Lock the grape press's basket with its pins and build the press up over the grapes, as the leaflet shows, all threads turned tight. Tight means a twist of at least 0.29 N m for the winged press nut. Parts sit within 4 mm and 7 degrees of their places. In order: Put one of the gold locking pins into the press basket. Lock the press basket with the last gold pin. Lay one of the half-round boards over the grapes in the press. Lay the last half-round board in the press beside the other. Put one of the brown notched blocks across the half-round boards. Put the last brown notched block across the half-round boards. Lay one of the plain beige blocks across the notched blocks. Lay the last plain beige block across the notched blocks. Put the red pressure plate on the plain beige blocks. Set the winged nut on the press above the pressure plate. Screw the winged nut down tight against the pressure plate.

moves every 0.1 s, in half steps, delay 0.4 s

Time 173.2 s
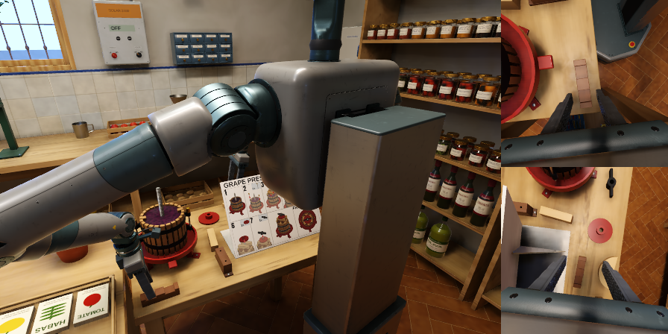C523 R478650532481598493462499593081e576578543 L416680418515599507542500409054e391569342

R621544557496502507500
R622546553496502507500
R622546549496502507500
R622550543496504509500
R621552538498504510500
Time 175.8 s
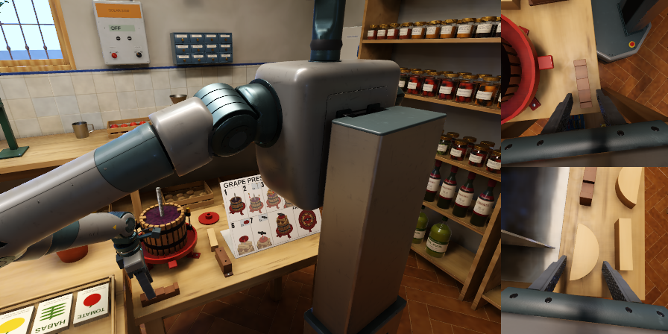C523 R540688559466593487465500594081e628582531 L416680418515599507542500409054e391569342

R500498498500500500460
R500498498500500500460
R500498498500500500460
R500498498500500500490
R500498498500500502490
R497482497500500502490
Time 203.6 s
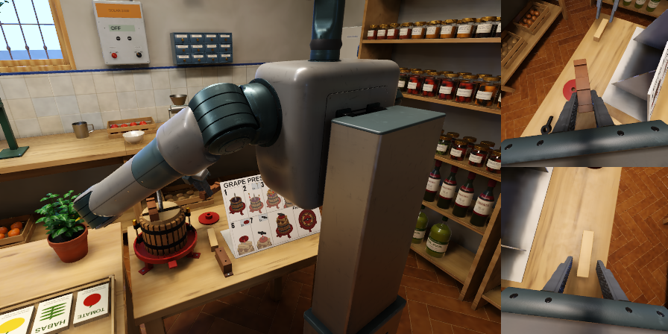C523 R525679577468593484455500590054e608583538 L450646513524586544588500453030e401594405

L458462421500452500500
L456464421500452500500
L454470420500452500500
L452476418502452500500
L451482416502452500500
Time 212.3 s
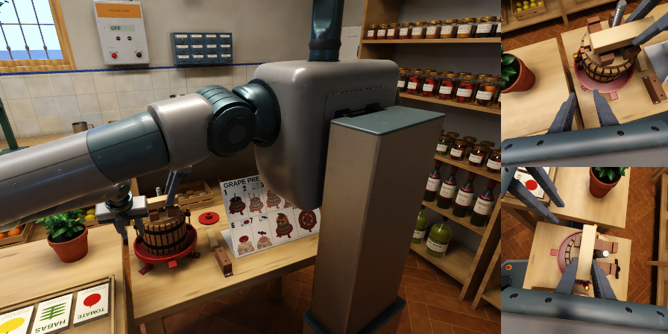C523 R423627468463593496460488591029e519576518 L403640436488589543596500527040e392550330

R505502497496500499500
R504504499491500496500
R502504500485500495500
R502506502481500494500
R502506502485500495500
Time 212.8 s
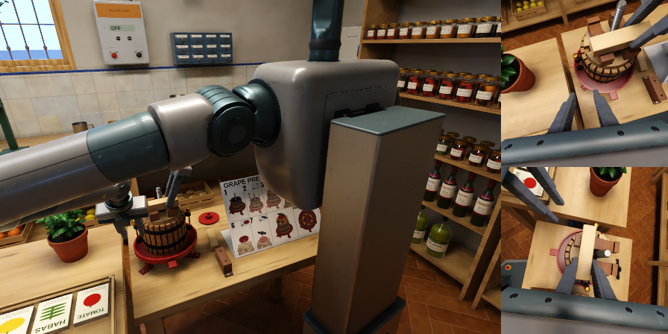C523 R423630468463593496460488591029e519577518 L403640436488589543596500527040e392550330

hold
hold
hold
hold
hold
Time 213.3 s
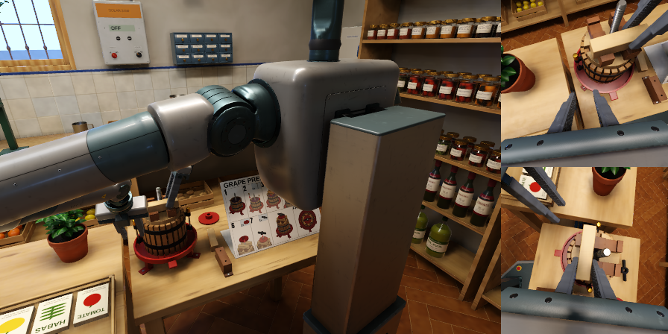C523 R423631468466593488460497592029e520579518 L403640436488589543596500527040e392550330

hold
R504500501
hold
hold
R504500501500500498511
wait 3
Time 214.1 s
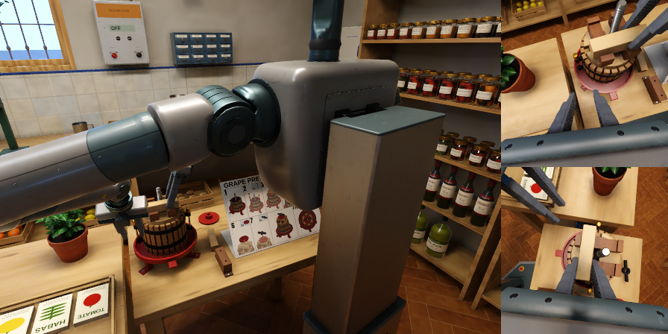C523 R423631469466593486460500592029e521579518 L403640436488589543596500527040e392550330

R506482499 L519504506
R512456503 L546514516498500500500
R522438523 L580528530494500499500e503598542
R537438555 L606538539492498498500
R549466584 L624544549492498498500
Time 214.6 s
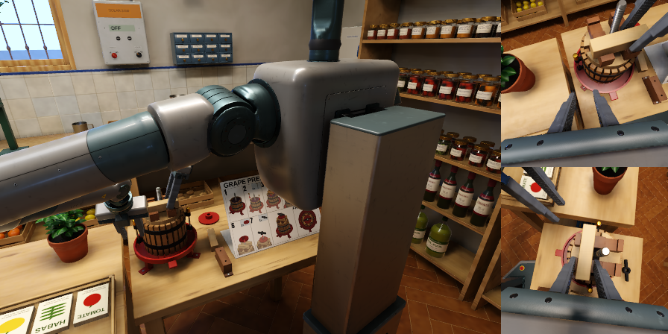C523 R423632469467593486460500592040e521579518 L403640436488589543596500527040e392550330

R553500604498500502500 L631548557492498498500
R550536609498500502518 L630548563492498498514
R542560607 L624550568490500498500
R537576602 L616552576492500498500e560642628
R532584599500502500500 L606554586492502498500
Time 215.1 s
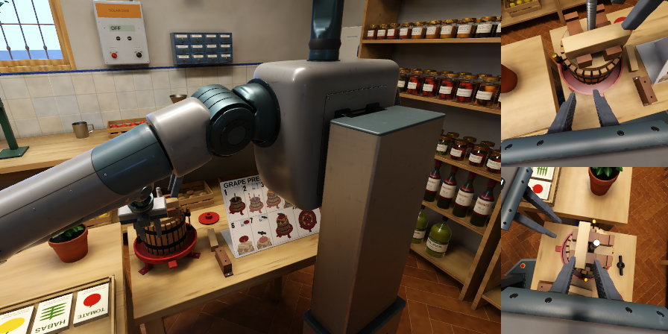C523 R427623474467593486460499592040e525574524 L415645440489591541596500527040e393569338

R530590597 L598556597494502499500
R529590594502504502500 L588558605
R529594592 L577566607496502499500
R528596590502504502500 L565574608
R526598586 L547580596
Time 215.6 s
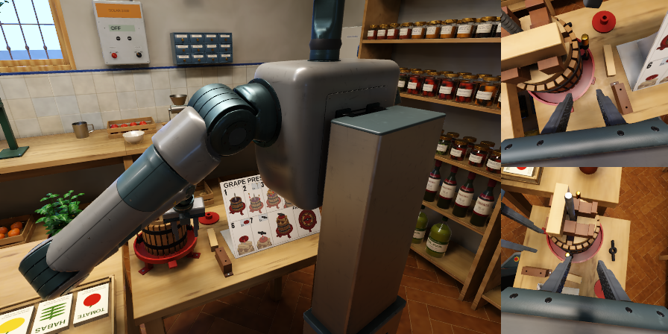C523 R436632495467593485460500592058e540578532 L440655454490593535596500528054e405601361

R527600584500504502500 L526580577
R528602580 L511564552
R527606575500504502500 L502540527
R523600564
R519590553502504502500
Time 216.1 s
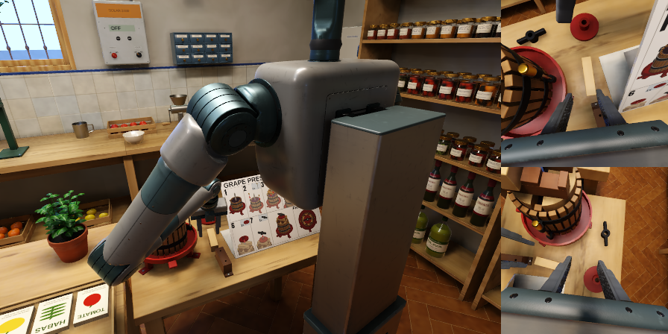C523 R441654516466593486462500592058e549585532 L457671477491594532596500527054e419618384

R513566534
R508538518
hold
hold
hold
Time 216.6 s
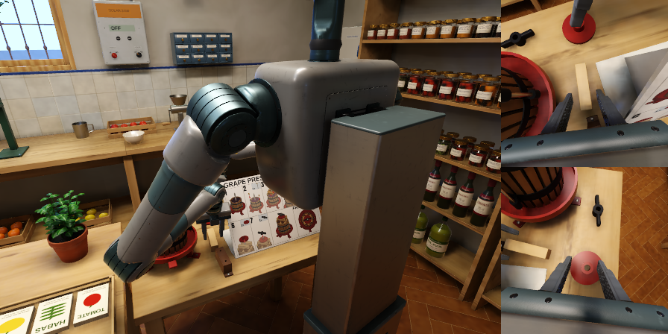C523 R446673530465593485463501593058e552592529 L459680484491594532596500527054e423620389

hold
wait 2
R500496498
hold
hold
R500496498 L500514498
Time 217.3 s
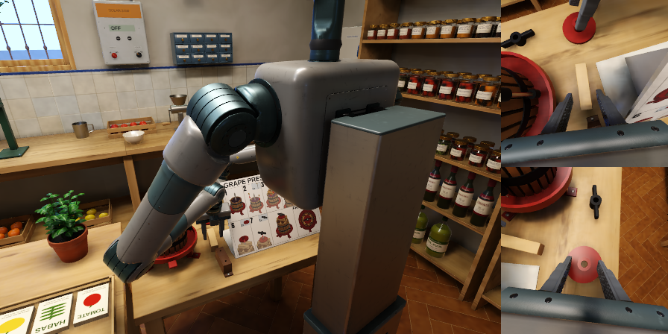C523 R447680533464592486464500593058e552594528 L459680484491594532596500527054e423620388

L500530498
L500540498
L502538498
L502530498
L502524498
L502514498
hold
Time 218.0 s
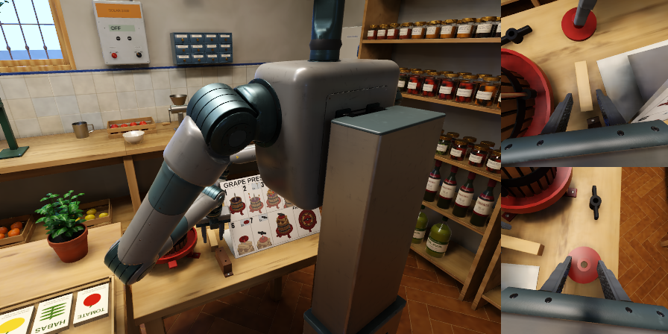C523 R447680533464592486464500593058e552594528 L458684484491594532596500527054e424621388

hold
hold
L502498500500500500460
L502498500500500500460
L500498500500500500461
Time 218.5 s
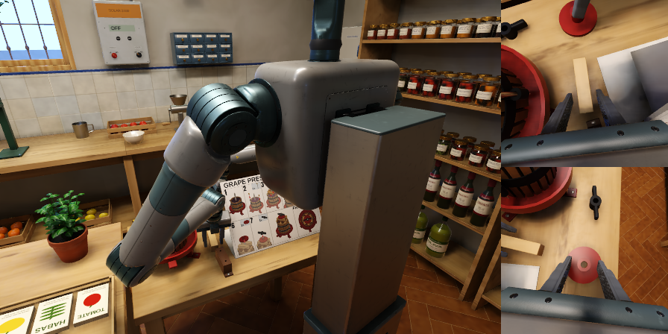C523 R447680533464592486464500593058e552594528 L458688484491594532596500527054e425622387

hold
L500494498
L500466500500498500500
L498432500500494500500e483486515
L493396505502488500500e478482524
L489372506502482500500e480480537
L483360511502472502500e483480552
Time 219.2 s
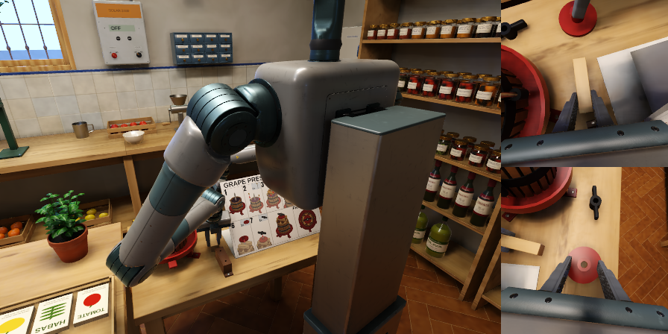C523 R447680533464592486464500593058e552594528 L458688484491594532596500527029e425622387

L479356514500466502500e469464575
L476360517500458502500e453442596
L471366520500454502500e441422610
L467380521499450504500e445416611
L465394521497450503500e455416605
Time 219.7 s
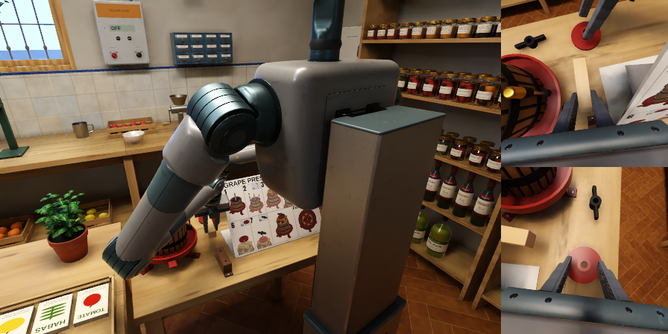C523 R447680533464592486464500593058e552594528 L457672485489594533594500533029e422619391

L463410519497450503500e463416596
L461422518497450505500e467418585
L457432517497450505500e465410578
L455440519497448505500e464400572
L453446517497448503500e462396563
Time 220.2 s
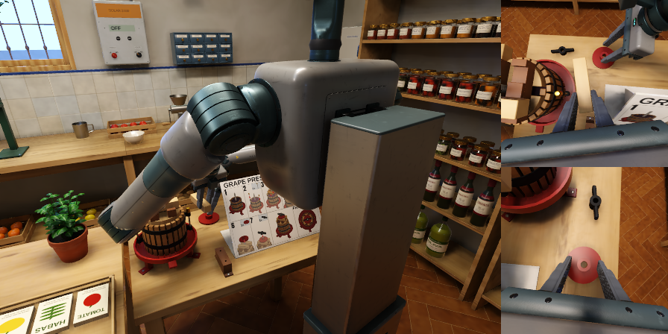C523 R447680533464592486464500593058e552594528 L450643489477594527578501563029e412605411

L454452513497450503500e466398554
L453458508495450503500e470408543
L454464504495450503500e476418534
L454468496496450501500e480428524
L455474490498450502500e481438514
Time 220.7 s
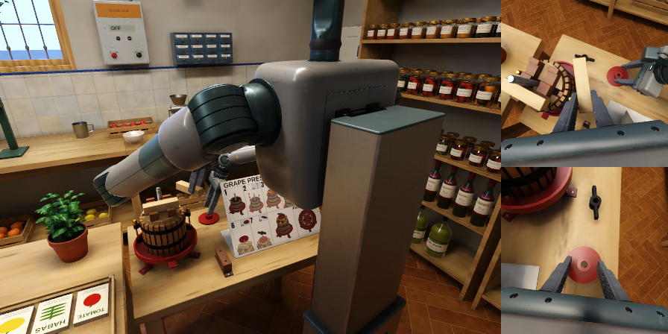C523 R447680533464592486464500593058e552594528 L443631493467593516554505584029e405587427

L455480482498450502500e477442503
L456486476496450499500e476438499
L456492468496450499500e473432494
L457498464497450497500e472434488
L459506462497450497500e473438484
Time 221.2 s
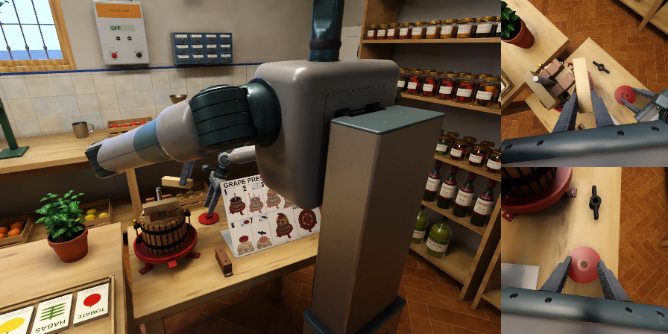C523 R447680533464592486464500593058e552594528 L432623494463593499518508598029e400570433

L461512461497452495500e475442482
L467520464498456498500e480456481
L474522470498464498500e485464486
L484518480498476498500e491480492
hold
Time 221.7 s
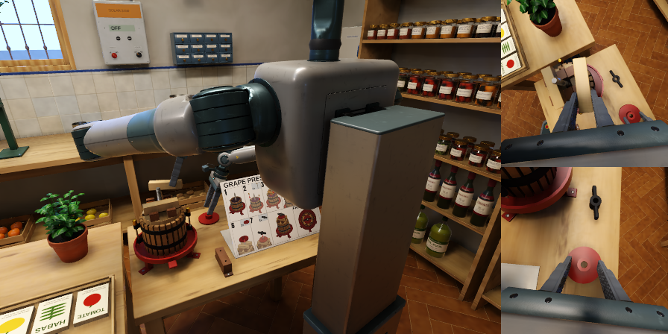C523 R447680533464592486464500593058e552594528 L424622489466593485486510598029e394558431

L499500496500496500500
L502498498
hold
hold
hold
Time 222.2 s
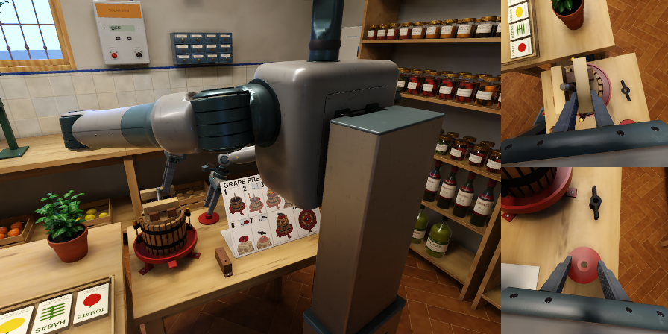C523 R447680533464592486464500593058e552594528 L417626483473593475461513591029e391551428

R502514498 L505506497
R502530498 L507512495
R502538498 L507516495
R502534500 L505512497502500500500
R500528500 L502508498
R500522498 L502504498
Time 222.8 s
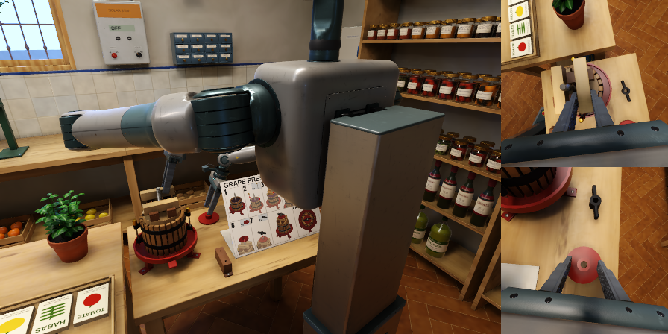C523 R447680533464592486464500593058e552594528 L417626483473593475460513591029e391551428

R502514498 L502504498
L502502500502500502500
L502504500507500504500
R502498498 L502504498511500506500
L503506497517500508500
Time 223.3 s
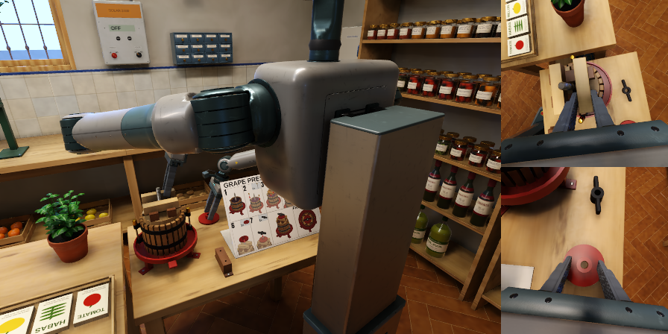C523 R447687533464592486464500593058e550597525 L418629483473593476460512591029e391552428

L503508495517500508500
L505506497513500505500
hold
L502500498
hold
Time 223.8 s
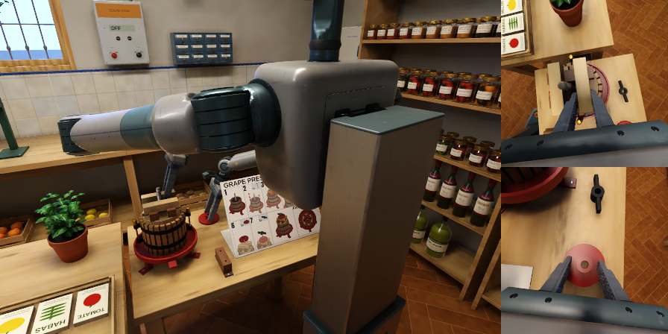C523 R447688533464592486464500593058e550597524 L418631483470594482460504591029e390553426

hold
R502498498500500500460 L502500498500500500511
R502498498500500500460
R502498498500500500460
R502498498500500500467
hold
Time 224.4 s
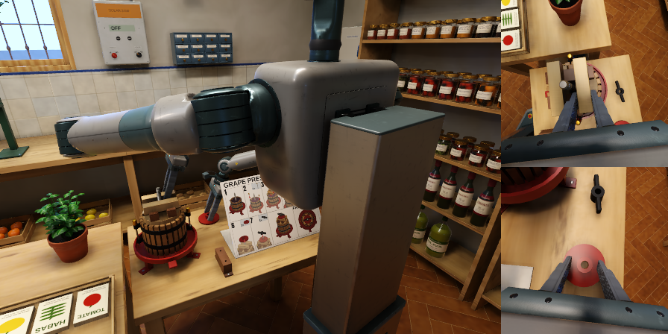C523 R447688533464592486464500593058e550597524 L418632482469594486460500592029e390554424

hold
R502482498 L504480499
R499454494 L510452500
R495418485 L519420486
R489386473 L531400460e486442491
R488370461 L524402425500504502500e478424471
R484364451 L506418397500506502500e466424437
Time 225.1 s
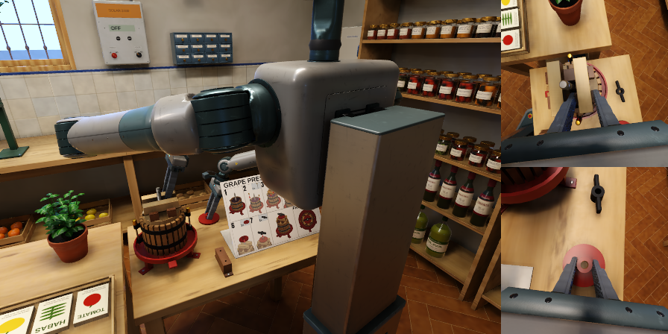C523 R447688533464592486464500593034e550597524 L418632482469594486460500592040e390554424

R479366444500498502500 L482448377497508503500e462444410
R476370440 L461480367497510503500
R472370439 L447506366495510505500
R473372437498500502500 L441524368495510505500
R471372434 L438534372495508505500
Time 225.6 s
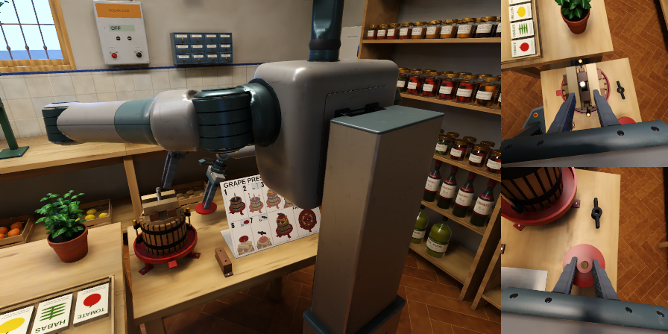C523 R445671529464593487465500594034e553590531 L421616476468594487461499592040e386542420

R472374432497500503500 L437542376497508505500
R470378430 L436544378497508505500e496508350
R469382428 L434548379499510506500
R463386424500498502500 L436548380499510506500
R461392418 L434550381498510508500
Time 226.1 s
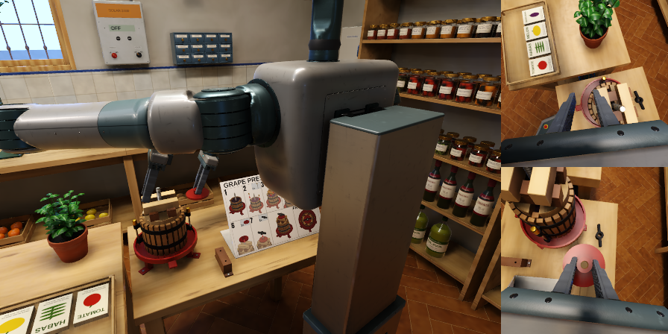C523 R440645517464592486464500593034e549580535 L412614450465593488467500595040e379540393

R454402410 L436550382498510508500
R449414403 L434550381498510508500
R445432396500500500500 L436550382499510506500
R439454393 L436550382499510506500
R440478397500500498500 L440546391499508506500
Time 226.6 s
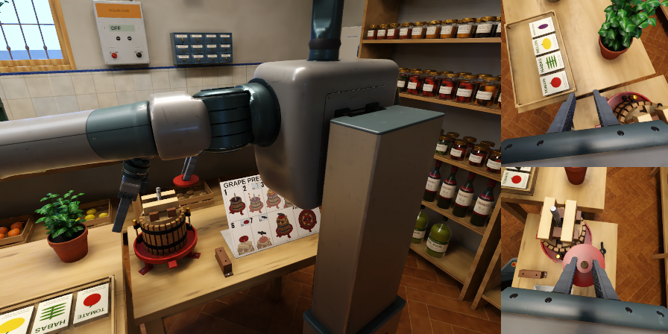C523 R431620501463592486464500593034e538570534 L397625423460591490474500597040e380542361

R448502411 L447540405499508506500
R465512437500502498500 L462528430
R483510466 L480514461
hold
L503498497
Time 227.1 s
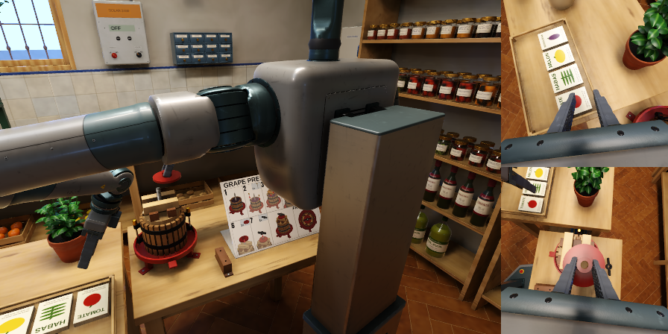C523 R419608481464592486464500593034e520563525 L382636400456589492481500598040e389540332

hold
hold
hold
R502494498
hold
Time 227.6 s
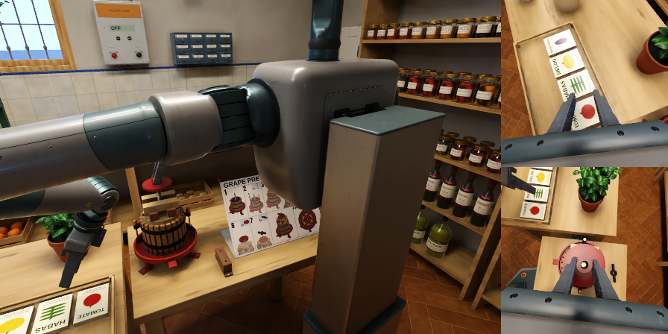C523 R414610473464592486465500594034e514563520 L377640391454589492483500599040e393537325

hold
hold
R504498499
R504502499 L504498499
R504506499
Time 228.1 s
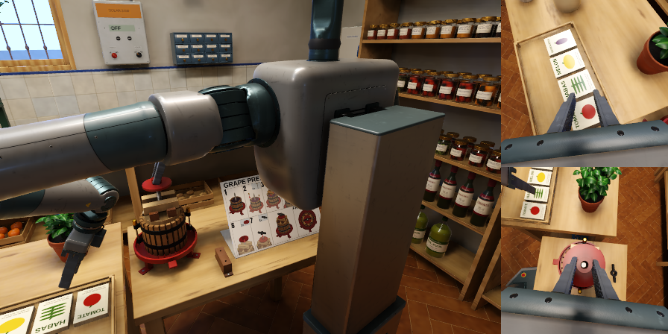C523 R414610473465592486465500593034e513563519 L377640391454589492483500599040e393537324

R504508499
R504510499
R504510499
R504512499
R504512501
hold
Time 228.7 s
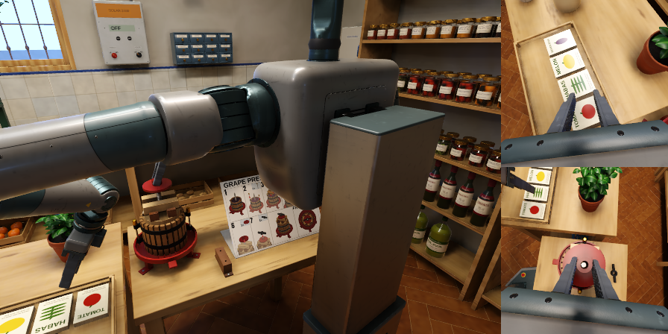C523 R414612473465592486465500593034e514564519 L377640391454589492483500599040e393537324

R504502501
hold
hold
hold
hold
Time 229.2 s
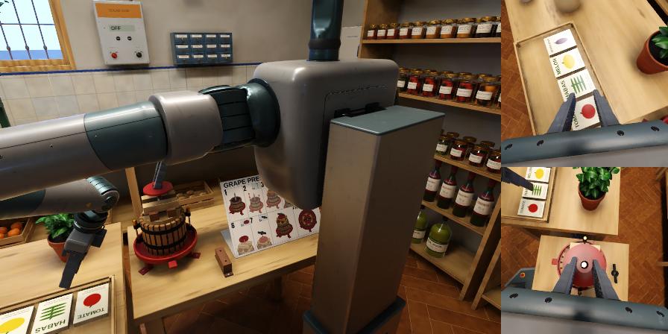C523 R414615473465592486464500593034e514566519 L377640391454589492483500599040e393537324

hold
R504494499
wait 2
R504510499
R504526499
R506538499
R504536499
R504526499
R504516499
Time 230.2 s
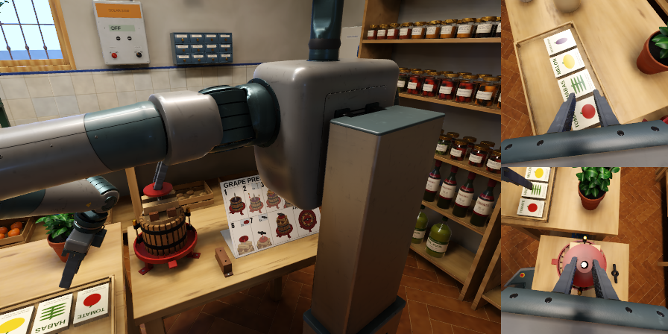C523 R414616473464592486464500593034e514566519 L377640391454589492483500599040e393537324

R504508499
R504504499500500500514
hold
hold
hold
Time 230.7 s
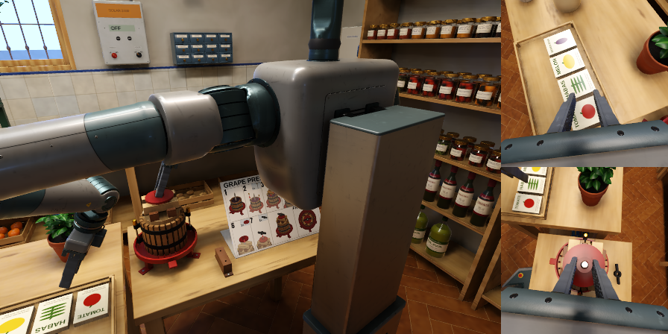C523 R414623473465592486465500594034e515570518 L377640391454589492483500599040e393537324

R504496501 L503498505
R511470504 L507498532500502500500
R522444513500502502500 L512496566500506498500
R545430538499510504500 L518496606501508496500
R570438564499520506500e561490558 L521498631501510494500
R589458589499528506500e590506569 L522498644502510492500e449530630
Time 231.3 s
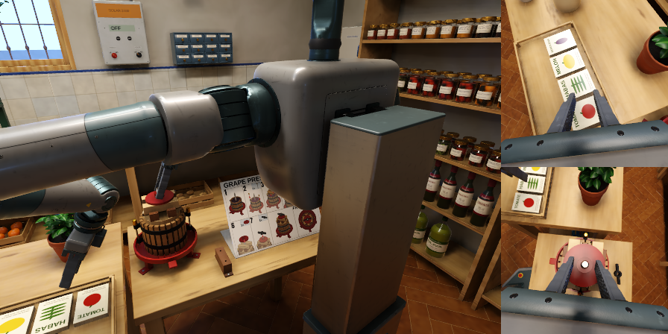C523 R414624473465592486465501594048e515571518 L377640391454589492483500599040e393537325

R599478599499532506500 L523498648500512492500
R602494604498534508500 L519496647502510492500
R602502604498536508500 L517498647501510494500
R600506604498536508500 L513498646501508494500
R600508604498536508500 L511500648502508492518e484516638
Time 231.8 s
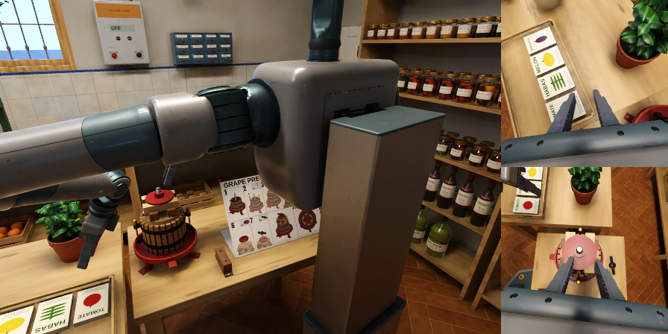C523 R421614479462592488471500596048e524568527 L380640407456590495487500599040e385543342

R600510606500536508500 L507504649502508490500e491510635
R602512606501536506500 L501508648501508488500
R602512606501534506500 L497512647501506486500
R600512604501534506500 L497518645502502482500
R588510593503530507500 L500526643502500480500
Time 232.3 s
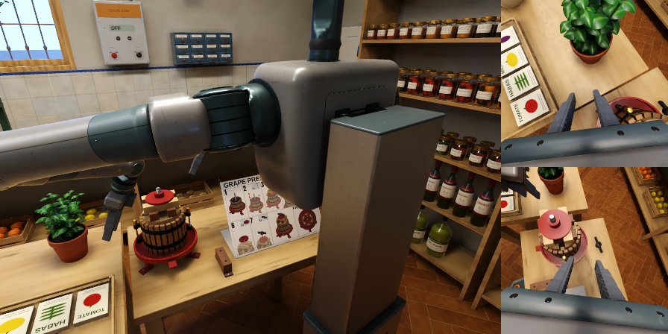C523 R441613500455589497495500600048e550573539 L383641438461592497494500600041e379547369

R574508575503526505500 L506534642503498476500e524526624
R549504547 L515540640503496476500e532530626
L524548636503494476500e541538630
R509500506500504500500 L535558630503492478500e551548624
R502498500 L545568622505490478500e560558621
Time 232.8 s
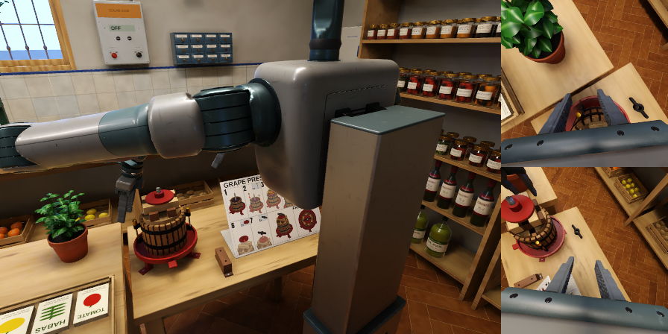C523 R463616524450586510522501598048e576576544 L382644471472596499497501600058e380550395

L556580610504490482500
L562588599503490484500
L568598584503490488500
L568604572504488491500
L560598556504490493500
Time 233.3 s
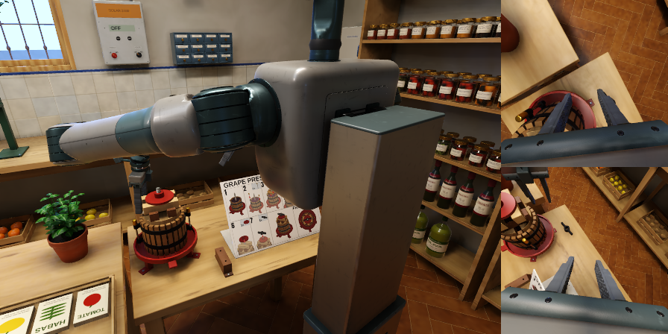C523 R469617530450586515529500596048e583576544 L387655498489599498493501600058e389558420

L547586539503492495500
L528558520
hold
hold
hold
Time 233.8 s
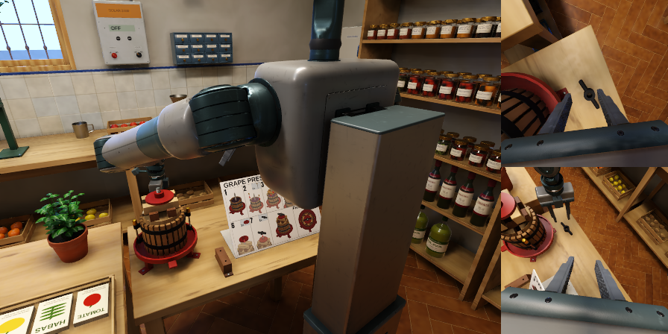C523 R469617530451586515529500596048e582576544 L399672515498600499486501599058e404572439

hold
L501498496
R502498498
hold
L499498496
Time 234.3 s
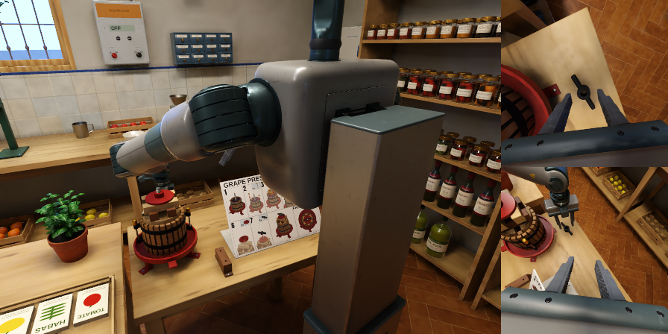C523 R469617530450586515529500596048e582576544 L404682519500600500484500599058e410577442

hold
hold
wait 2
L505514497
L507530497500500498500
L507540495
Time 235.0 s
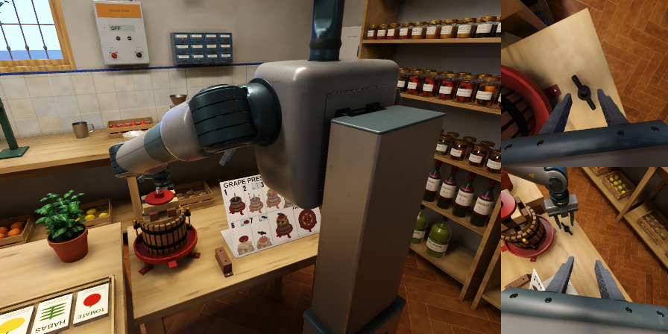C523 R469617530450586515529500596048e583576544 L403682519500600500484500599058e410577442

L503536497
L502530498
L502524498
hold
hold
hold
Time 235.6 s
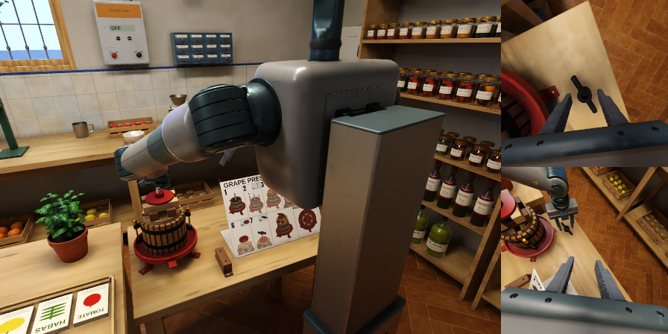C523 R469617530450586515529500596048e583576544 L404688519501600500484500599058e413580443

hold
L503498497500500500460
L503498497500500500460
L503498497500500500460
L500498498500500500490
L503480497500500500490
